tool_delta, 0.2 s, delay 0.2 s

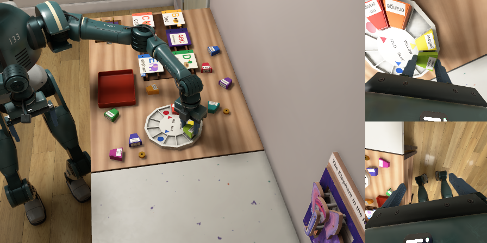R -453 946 843, 0 100 0, -85 0 -52, 110. L 26 1120 1007, 0 100 0, 80 0 -60, 44. Base. Camera 1173, 0 73 68, 100 0 0

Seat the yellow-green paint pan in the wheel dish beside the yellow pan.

R500500500 L500499520500500500496
